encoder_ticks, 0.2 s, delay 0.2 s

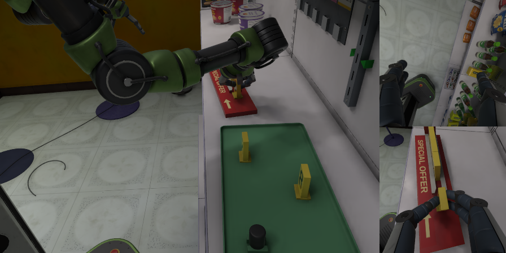R joints 14 16 77 47 -107 18, 613 -197 1033, 51 43 -75, 75 -65 14, 6, tips 0 -12 144, 12 11 146, -12 11 146. L joints 33 29 67 41 -74 106, 640 496 1054, 14 3 -99, 82 -56 10, 126, tips 0 75 145, 12 -74 147, -12 -74 147. Torso joints 841. Base. Camera 7 -724 1438, 50 65 -57, 75 -66 -10
2209,2229,2921,2587,828,2249,6,0,-12,144,12,11,146,-12,11,146,2428,2376,2808,2517,1209,3257,126,0,75,145,12,-74,147,-12,-74,147,841,0,0,2048

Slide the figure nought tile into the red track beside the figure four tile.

2178,2247,2891,2587,863,2261,0,0,15,128,12,-10,134,-12,-13,133,2428,2378,2805,2517,1210,3256,126,0,75,145,12,-74,147,-12,-74,147,841,0,0,2048
